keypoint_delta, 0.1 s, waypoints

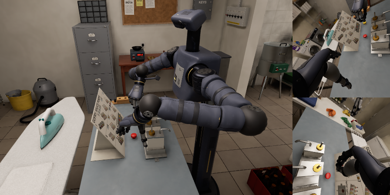R -55 566 957, 0 100 0, -35 0 -94, 7, tips 15 34 124, 24 56 125, 6 57 125, -10 43 56, -22 42 51. L -55 495 610, 0 100 0, 70 0 -71, 96, tips 15 12 123, 21 -106 124, 4 -106 125, -13 -107 122, -28 -104 102. Base. Camera 807, -1 46 89, 100 2 0

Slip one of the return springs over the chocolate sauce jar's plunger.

R549493432498501492504501505t501509498i499496499m500496499r500499500l501500500 L501500500499500500499500500 B500500500
